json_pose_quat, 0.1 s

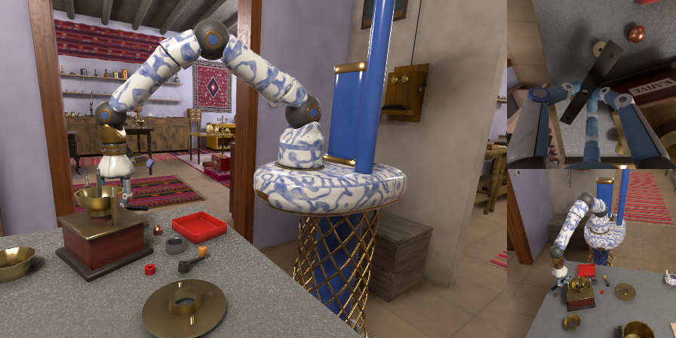R 578 -155 860, -1 2 -100, 46 89 1, 13, tips 0 -27 147, 4 5 146, -8 6 144. Base. Camera 641 644 1140, -52 -83 -22, -85 53 4
{"arm": {"position": [0.578, -0.155, 0.860], "rotation": [0.008, -0.237, -0.972, -0.006], "gripper": 0.013, "thumb": [0.000, -0.027, 0.147], "index": [0.004, 0.005, 0.146], "middle": [-0.008, 0.006, 0.144]}, "base": [0.000, 0.000, 0.000]}

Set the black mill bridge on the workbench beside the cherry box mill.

{"arm": {"position": [0.578, -0.155, 0.824], "rotation": [0.004, -0.203, -0.979, -0.008], "gripper": 0.000, "thumb": [0.000, -0.013, 0.141], "index": [-0.005, -0.008, 0.138], "middle": [0.001, -0.001, 0.138]}}
